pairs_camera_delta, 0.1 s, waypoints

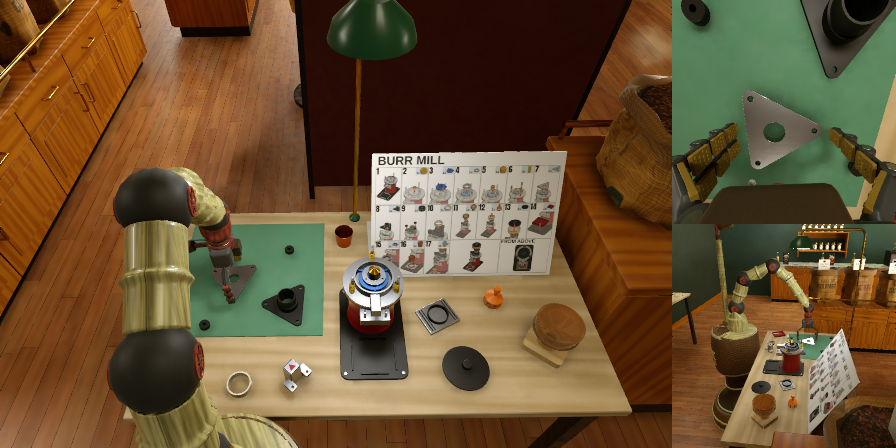R -294 162 1276, 1 67 74, 12 74 -66, 132. Base. Camera 1084, -1 -67 -75

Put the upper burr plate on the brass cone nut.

position x=+0 y=+8 z=+9 rotation rx=+0.2 ry=-0.1 rz=-0.1 | base forward=+0 left=-1 turn_left=+0.0
